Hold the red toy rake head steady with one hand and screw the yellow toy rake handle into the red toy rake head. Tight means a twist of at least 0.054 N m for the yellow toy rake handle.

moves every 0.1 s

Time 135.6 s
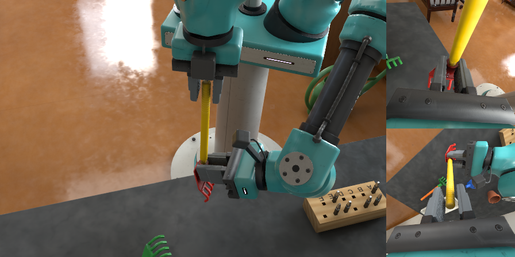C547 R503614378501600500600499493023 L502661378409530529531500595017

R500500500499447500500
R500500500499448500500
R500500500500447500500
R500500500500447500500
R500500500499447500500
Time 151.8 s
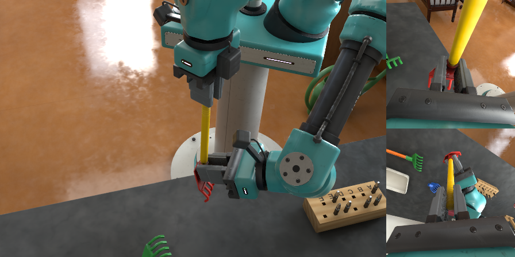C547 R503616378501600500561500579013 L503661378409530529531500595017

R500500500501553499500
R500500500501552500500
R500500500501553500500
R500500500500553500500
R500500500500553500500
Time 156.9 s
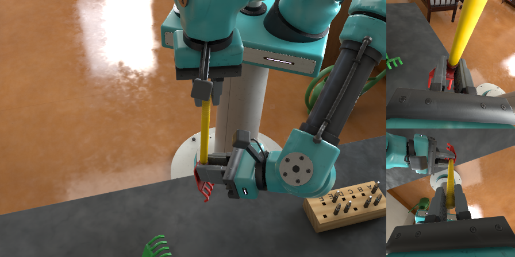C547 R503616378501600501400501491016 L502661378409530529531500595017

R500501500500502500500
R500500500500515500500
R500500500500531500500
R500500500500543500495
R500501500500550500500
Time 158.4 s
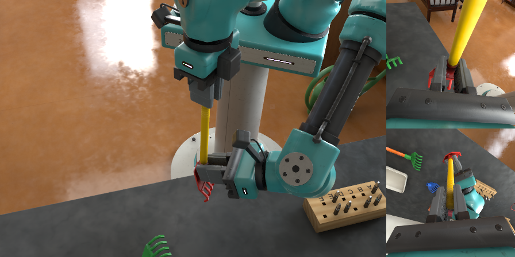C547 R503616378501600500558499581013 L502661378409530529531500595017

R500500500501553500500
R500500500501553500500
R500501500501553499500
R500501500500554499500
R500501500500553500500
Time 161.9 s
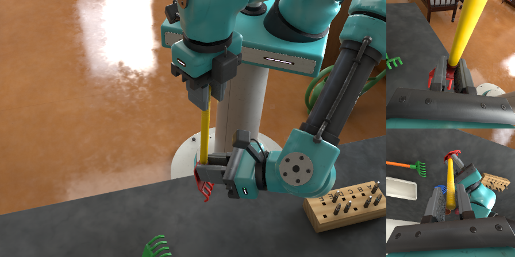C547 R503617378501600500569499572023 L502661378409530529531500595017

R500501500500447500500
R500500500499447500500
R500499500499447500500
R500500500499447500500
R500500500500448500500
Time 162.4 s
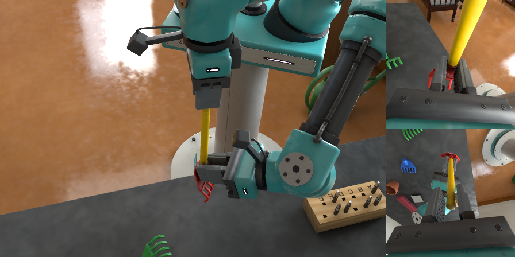C547 R503617378501600500478500597023 L502661378409530529531500595017

R500500500500447500500
R500500500499448500500
R500500500499452500500
R500500500500461500493
R500500500500477500500
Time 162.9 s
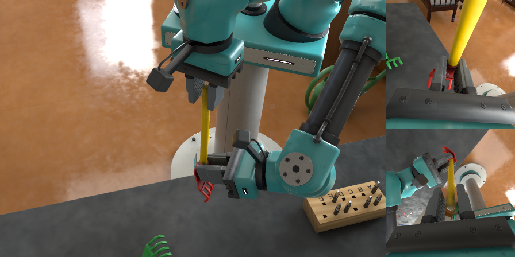C547 R503617378501600501410501544020 L502661378409530529531500595017

R500500500500492500493
R500500500500499500493
R500500500500504500500
R500500500500518500500
R500500500500534500495
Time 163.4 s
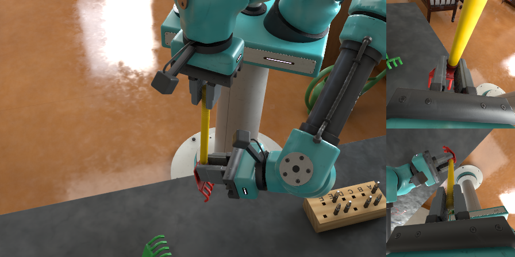C547 R503617378501600501412500547013 L502661378409530529531500595017

R500500500500545500500
R500500500500550500500
R500500500501552500500
R500500500501552500500
R500500500500552500500
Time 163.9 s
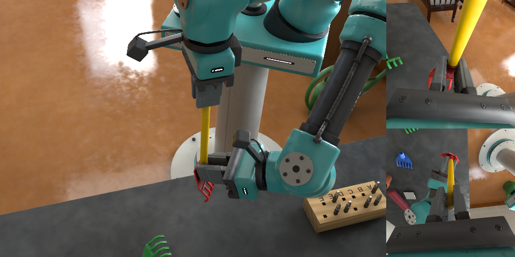C547 R503617378501600500484500599013 L502661378409530529531500595017

R500500500500553500500
R500500500501553499500
R500500500501553499500
R500500500500552500500
R501500500501552500500
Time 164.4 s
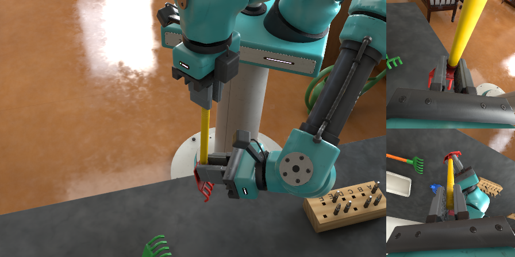C547 R503617378501600500573499568013 L502661378409530529531500595017

R500500500501553500500
R500501500501553500500
R500500500500553500500
R500500500500552499500
R500500500500551499500
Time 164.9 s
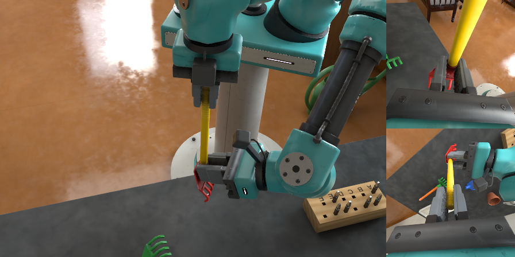C547 R503617378500600500597500476013 L502661378409530529531500595017

R500500500501546499500
R501500500501539499500
R500500500500529500500
R500500500500521500500
R500500500500519500500
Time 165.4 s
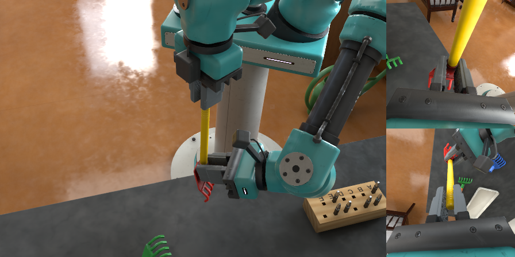C547 R503617378501600500562500422013 L502661378409530529531500595017

R500500500500519500500
R500500500500518500500
R500500500500518499500
R500500500500519499500
R500500500500519500500
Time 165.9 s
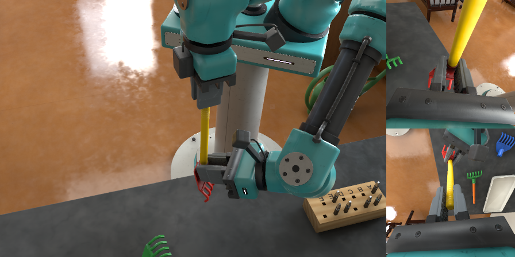C547 R503617378501600500535500406013 L502661378409530530531500595017

R500500500500518500500
R500500500500518500500
R500500500500519500500
R500500500500516500500
R500500500500509500500
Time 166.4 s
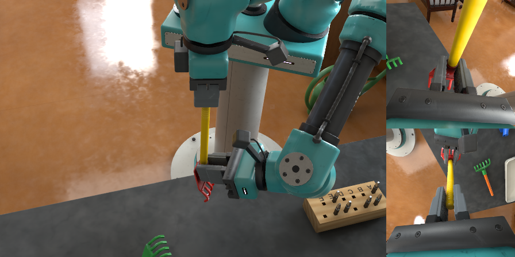C547 R503617378501600500499500400014 L502661378409530530531500595017

hold
hold
R500500500500500500537
hold
hold
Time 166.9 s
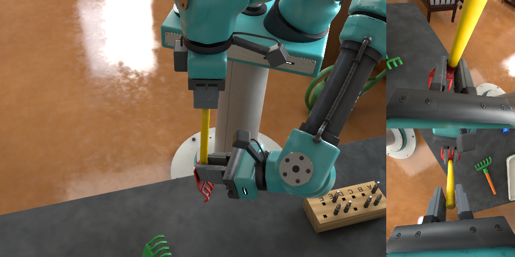C547 R503617378501600500496500400025 L502661378409530529531500595017

hold
hold
hold
R500499500
R500497500
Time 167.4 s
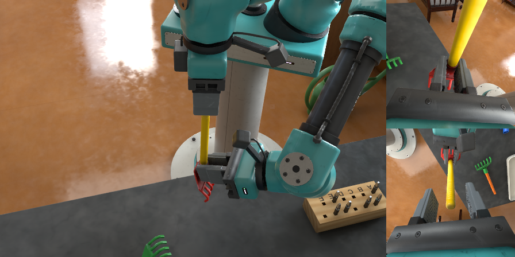C547 R503617378501600500496500400050 L502661378409530529531500595017

R500493500
R499486500
R498480502500500500510
R493479507 L500500499500500498500
R486481514500500500513 L500501499500499496500
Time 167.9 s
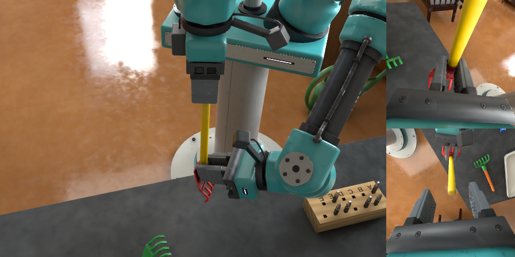C547 R502609380501600500496500400060 L503661378410531529531500595017

R477488522 L499503498499498492500
R470494529500500500508 L498506497499497489500
R466498534 L497507496499497485500
R465499535500500500509 L498508496498496483500
R464499536 L498508495498496482500
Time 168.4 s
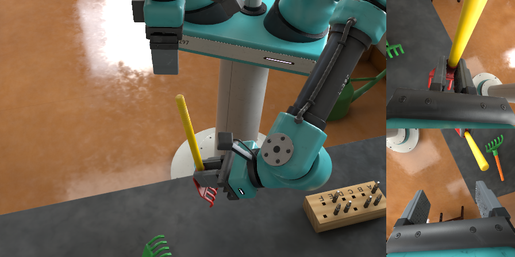C547 R486606395501600500496500400085 L502664376417551524525495597017

R465499536501500500508 L498509495498496481500
R464500536 L498509495498496481500
R465500535 L499508496498496482500
R467500533500500500500 L499507496498496481500
R471499529 L499507495498496481500
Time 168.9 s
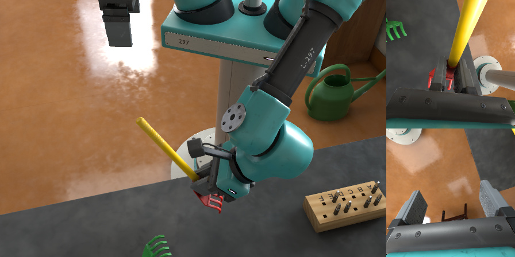C547 R467606414501600500496500400093 L501668374438576517515490598017

R479500521 L499508495498496481500
R487500513 L500509496498496481500
R494500506 L500509496498496481500
L501509497498496482500
L501508498498496482500
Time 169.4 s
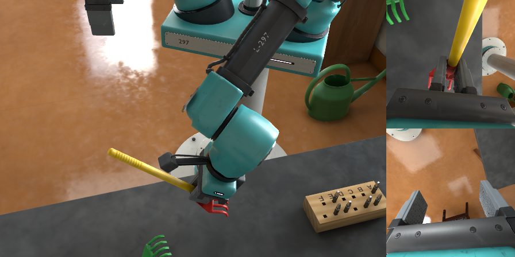C547 R460606420501600500496500400093 L501673371466593511505490599017

R500500500 L502508498498496481500
L502509498498496481500
L502509498498496481500
L502508498498496481500
L502508498498496482500
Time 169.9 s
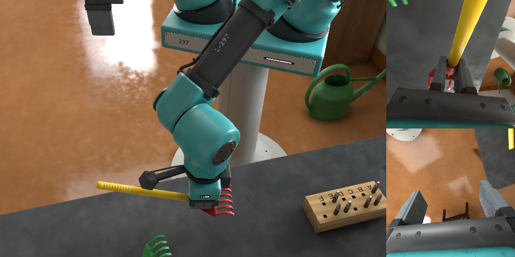C547 R460606420501600500496500400093 L502677370499600507494493600017

L502508498498496482500
L502508498498496482500
L501508499498496483500
L501509499499497486500
L501510499499498490500
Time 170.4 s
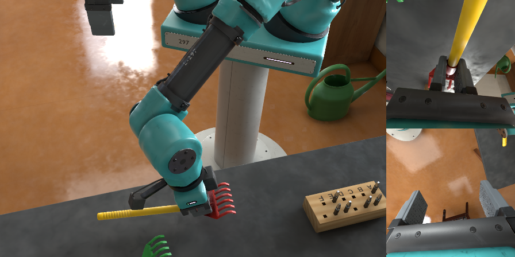C547 R460606420501600500496500400093 L503681369529596506485499599017

L501511499499499495500
L501510500500500498500
L501507500
hold
hold
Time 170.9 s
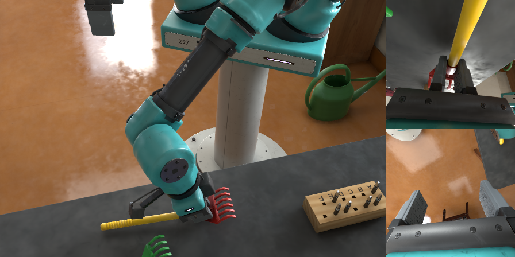C547 R460606420501600500496500400093 L503685369534594505484500599017

L500500500
L500501500
L500503500
L500504500
L499504500
L499503500
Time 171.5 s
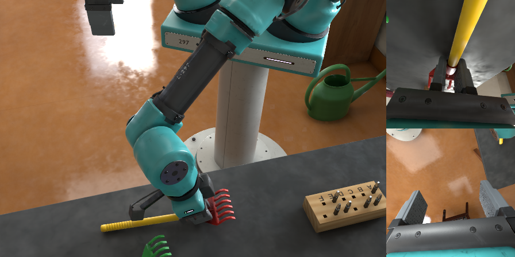C547 R460606420501600500496500400093 L503687369533594505484500599017

L500503500
L501503500
L500500500
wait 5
L500500500500500500523
hold
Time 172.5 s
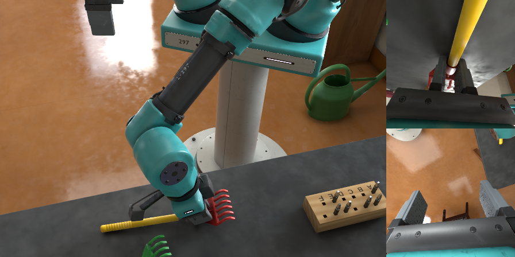C547 R460606420501600500496500400093 L503687369533594505484500599022

hold
hold
hold
L500498500
L500495500
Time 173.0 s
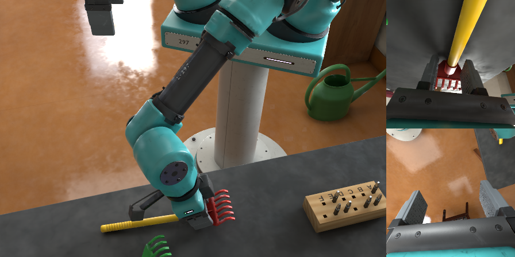C547 R460606420501600500496500400093 L503687369533594505484500599040

L498490500
L497485499500500500516
L500479500
L504474502500500500532
L511470504
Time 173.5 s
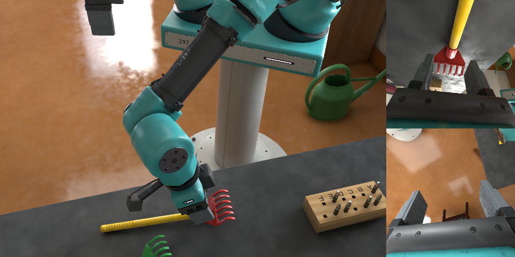C547 R460606420501600500496500400093 L503678369533594505485500599059

L518467505500500500532
L524465507
L526464508500500500517
L526466507
L523470507
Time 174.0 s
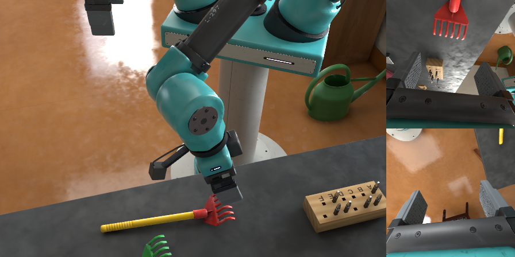C547 R460606420501600500496500400093 L515659373533594505485500599094

L517478505
L510487503
L505494501
hold
hold
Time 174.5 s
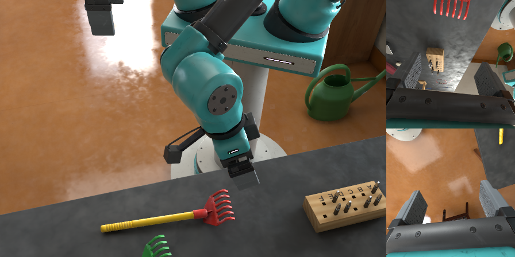C547 R460606420501600500496500400093 L521652375533594505485500599094

L500500500
hold
hold
hold
hold
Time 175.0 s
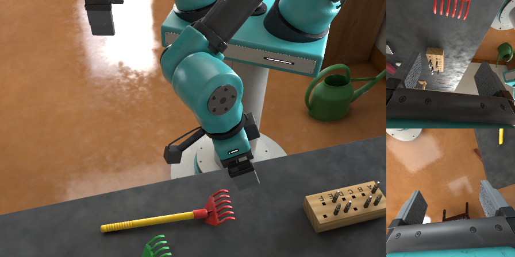C547 R460606420501600500496500400093 L521652375533594505485500599094

hold
hold
hold
hold
hold
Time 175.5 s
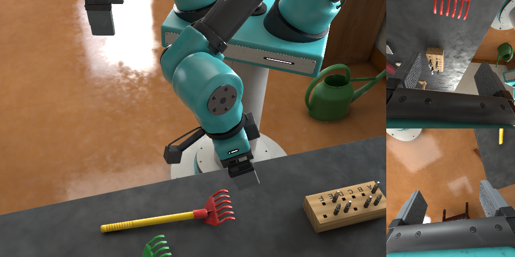C547 R460606420501600500496500400093 L521652375533594505485500599094

done
